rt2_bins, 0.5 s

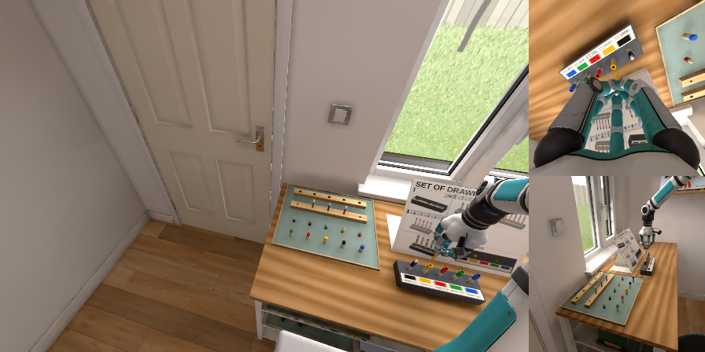R 528 -228 194, 0 1 -100, 99 15 0, 3, tips 0 -9 146, 9 -3 147, 5 8 147, -5 8 147, -9 -3 147. Base. Camera 22 208 845, 70 21 -68, 28 -96 0

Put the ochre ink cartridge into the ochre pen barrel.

0 126 123 128 128 128 128 255 128 128 128 128 128 128 128 128 128 128 128 128 128 128 128 128 128 128
